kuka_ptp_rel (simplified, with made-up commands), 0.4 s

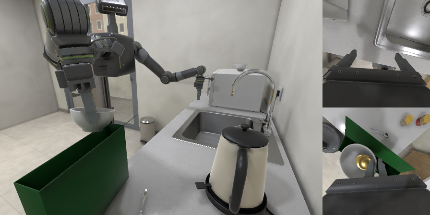R joints 36 75 47 62 -103 -74, 455 -732 1206, 9 2 -100, 64 -76 4, 11. L joints 46 10 64 12 -108 7, 641 234 1024, 0 0 -100, 0 -100 0, 110. Torso joints 886. Camera 712 -1007 1342, -28 90 -32, 95 30 -1

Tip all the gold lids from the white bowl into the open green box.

R: PTP_REL {A1 -2.15, A2 0.40, A3 3.14, A4 0.11, A5 1.22, A6 1.72}
R: GRIP(7.6)
L: PTP_REL {A1 -0.03, A2 0.00, A3 0.08, A4 0.00, A5 -0.04, A6 0.01}
